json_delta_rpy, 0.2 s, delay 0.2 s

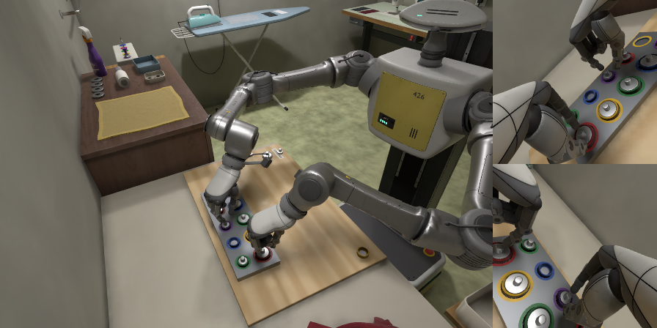R 779 -60 69, 0 0 -100, 97 26 0, 8, tips 16 33 134, 17 69 135, 7 47 74, -11 44 67. L 747 87 68, 0 0 -100, -90 43 0, 9, tips 16 -33 134, 17 -68 136, 7 -47 73, -11 -45 66. Base. Camera 1003 483 713, -38 -68 -62, -84 53 -7

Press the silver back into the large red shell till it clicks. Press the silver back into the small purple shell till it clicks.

{"right": {"position": {"x": 0.2, "y": -2.9, "z": -13.3}}, "left": {"position": {"x": 0.2, "y": 2.8, "z": -15.5}, "middle": {"middle_x": 0.1, "middle_y": 0.2, "middle_z": 0.7}}}
